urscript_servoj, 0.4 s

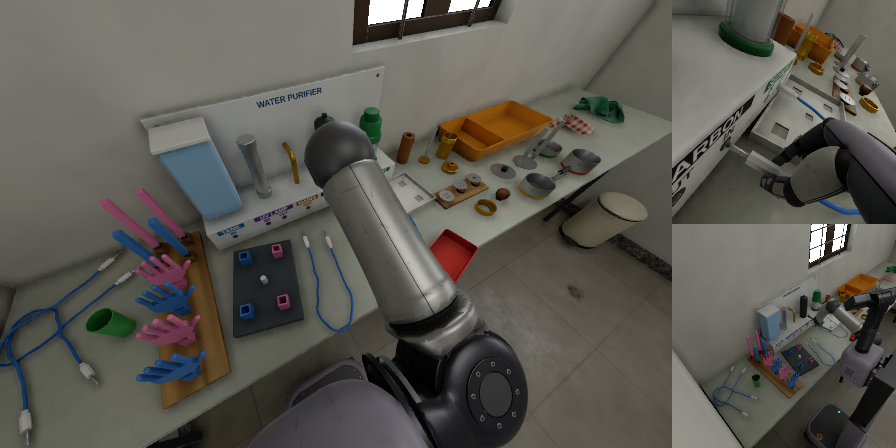R joints 118 -2 -16 92 107 23 -14, 552 -346 42, 37 -3 -93, -8 -100 0, 4, tips 13 26 104, 13 49 105, 6 38 53, -8 36 47. Torso joints 808. Base. Head -29 53. Camera 116 -37 623, 53 -29 -80, -48 -87 0
servoj([2.0616, -0.0277, -0.2863, 1.6012, 1.8723, 0.4099, -0.2521])
rq_move(241)
set_thumb([0.013, 0.026, 0.104])
set_index([0.013, 0.049, 0.105])
set_middle([0.006, 0.038, 0.053])
set_ring([-0.008, 0.036, 0.047])
set_torso([0.808])
set_base([0.000, 0.000, 0.0000])
set_head([-0.5055, 0.9242])

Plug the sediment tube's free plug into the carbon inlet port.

servoj([2.0543, -0.0093, -0.2715, 1.5704, 1.8845, 0.4299, -0.2829])
rq_move(255)
set_thumb([0.015, 0.034, 0.102])
set_index([0.014, 0.039, 0.102])
set_middle([0.006, 0.038, 0.052])
set_base([0.000, 0.000, -0.0004])
set_head([-0.5082, 0.9237])
